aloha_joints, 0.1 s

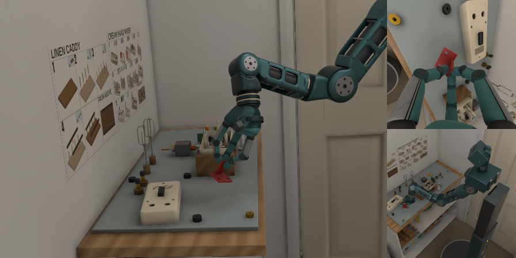R joints -21 35 78 25 -107 61, 591 217 117, 49 1 -87, 69 -62 38, 3, tips 0 -14 152, 6 4 149, -7 4 150. Torso joints 779. Base. Camera 487 1444 527, 14 -96 -25, -99 -12 -8
[-0.369, 0.611, 1.365, 0.428, -1.861, 1.068, 0.02, 0.000, -0.014, 0.152, 0.006, 0.004, 0.149, -0.007, 0.004, 0.150, 0.779, 0.000, 0.000, 0.000]

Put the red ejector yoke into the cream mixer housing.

[-0.360, 0.563, 1.462, 0.319, -1.924, 0.784, 0.00, 0.000, 0.006, 0.142, 0.002, -0.006, 0.145, -0.002, -0.007, 0.145, 0.779, 0.000, 0.000, 0.000]
